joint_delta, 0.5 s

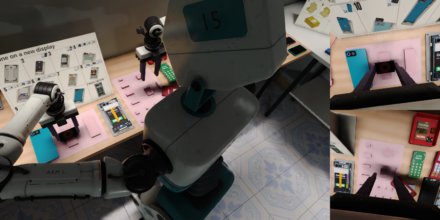R joints 113 38 -105 109 -73 85 -101, 421 -150 926, 0 0 -100, -21 -98 0, 62. L joints 110 56 -117 109 -82 78 -142, 436 282 848, 0 0 -100, -20 -98 0, 68. Torso joints 288. Base. Camera -91 364 1665, 35 -47 -81, -69 -71 12

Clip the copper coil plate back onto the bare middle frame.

R500501500500500500500500 L521420519538533501609489 B500500500
